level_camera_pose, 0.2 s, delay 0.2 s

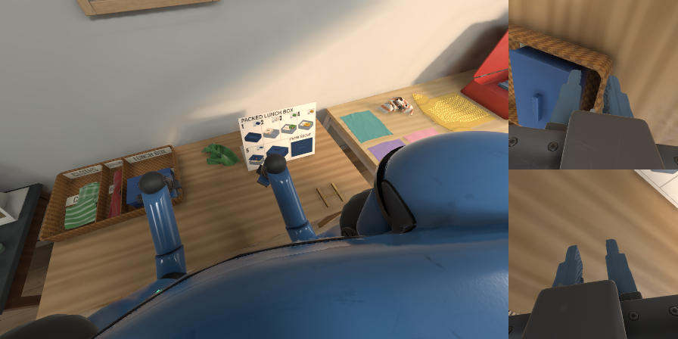R 45 696 371, -11 96 25, 47 -17 86, 29. L -346 687 314, -13 94 32, 34 35 -88, 28. Base. Camera 1597, 0 85 52, 100 0 0
R511674343489596525547483586029 L413672328487594532534535412028 B500500500

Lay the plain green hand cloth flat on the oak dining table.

R495674346485595527555485582034
